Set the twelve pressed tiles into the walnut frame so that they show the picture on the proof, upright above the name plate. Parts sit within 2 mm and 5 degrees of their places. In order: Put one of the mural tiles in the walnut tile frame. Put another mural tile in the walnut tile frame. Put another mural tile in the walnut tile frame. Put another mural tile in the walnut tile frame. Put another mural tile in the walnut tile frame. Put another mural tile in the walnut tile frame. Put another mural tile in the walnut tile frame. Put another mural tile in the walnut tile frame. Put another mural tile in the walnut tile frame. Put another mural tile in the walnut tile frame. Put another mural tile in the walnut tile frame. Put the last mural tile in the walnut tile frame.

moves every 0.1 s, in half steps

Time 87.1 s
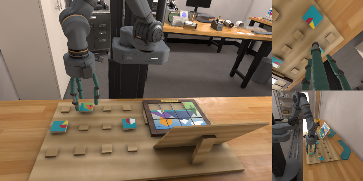C534 R458605380501600500400501491072e487487406

hold
hold
hold
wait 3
R500508500499502502500
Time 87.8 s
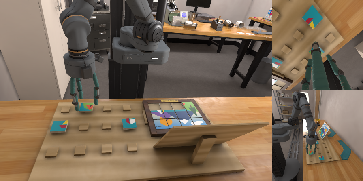C534 R458605380500600500400500492072e487487406

R498516499
R498518499
R498514499
R500510500
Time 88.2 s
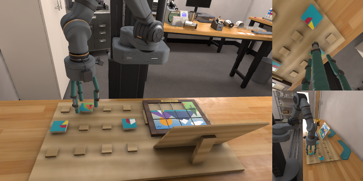C534 R458609380500600499400500492072e485488405

hold
R500502500
hold
hold
hold
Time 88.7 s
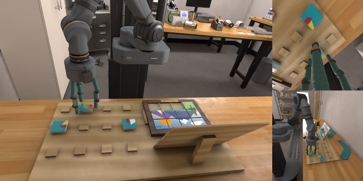C534 R458609380500600499400500492072e485489405

R500500500500500500476
hold
hold
hold
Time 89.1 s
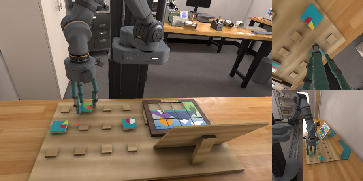C534 R458609380500600499400500492060e485489405

hold
hold
R502498501
R502490501
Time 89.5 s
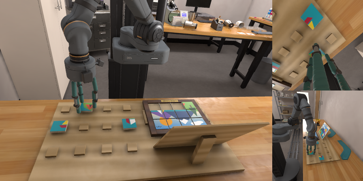C534 R458609380500600499400500492059e485489405

R504480500
R519474502
R539474505
R566476509
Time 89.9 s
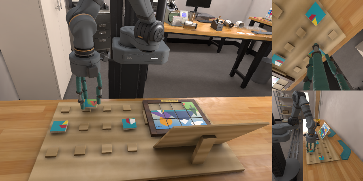C534 R464604381499600499400499492059e490485408

R588480510503498499500
R607488513
R618494513501496498500
R622496513
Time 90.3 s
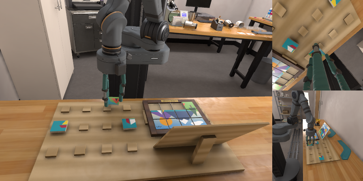C534 R485601383500600500400500491059e506481413

R621498515500498500500
R621500515501498498500e577496530
R619500514501496498500
R619500514
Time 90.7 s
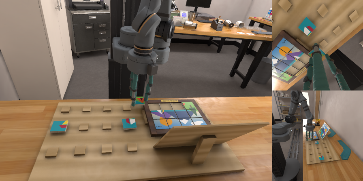C534 R511601386499600500401499489059e523480419

R622500513
R620500512499498497500
R618502513499496497500
R609508512
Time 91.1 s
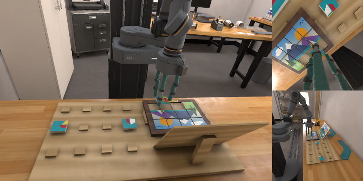C534 R538601390499600500401499487059e538480425

R598512508498498499500
R577516505
R554516503499498497500
R530512501
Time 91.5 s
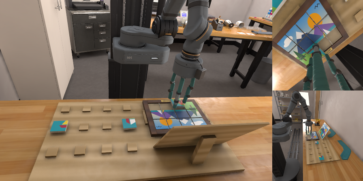C534 R556605392500600499401499486059e547482425

R513506500
hold
R500502500
hold
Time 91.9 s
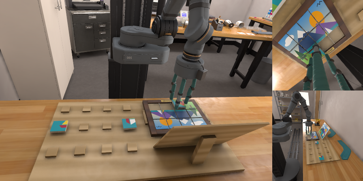C534 R557606392500600499401500486059e548483424

hold
hold
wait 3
R500504500
R500508500
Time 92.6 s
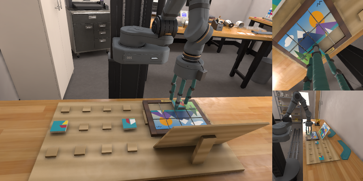C534 R557606392500600499401500486059e548483424

R500510500
R500508500
R500506500
R500504500
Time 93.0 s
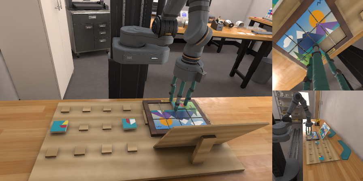C534 R557608392500600499401500486059e549484423

hold
hold
R500502500500500500513
hold
R500500500
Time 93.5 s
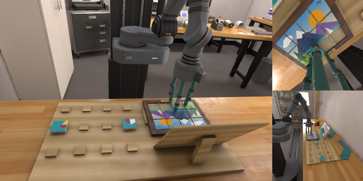C534 R557608392500600499401500486065e549484422

hold
R500498500
R498490499
R495480497500502500500
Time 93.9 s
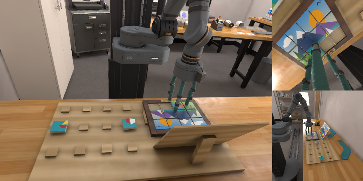C534 R557607392500600499401500486072e549484423

R483474494500506500500
R466474488502514501500
R440480481502524501500
R420488473500532500500
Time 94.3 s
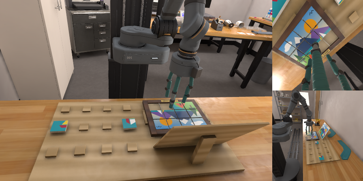C534 R551602390500600499400500493072e544481424

R402496469500538500500
R392500467502542501500
R388500465502544501500
R391500464499544502500e445510472
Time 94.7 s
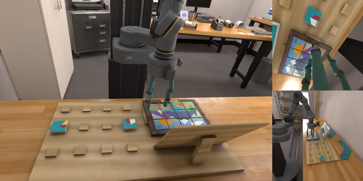C534 R527602382501600500404500527072e531481418

R391500464499544502500
R390500466499544502500
R387500462499544502500
R389500463502544501500
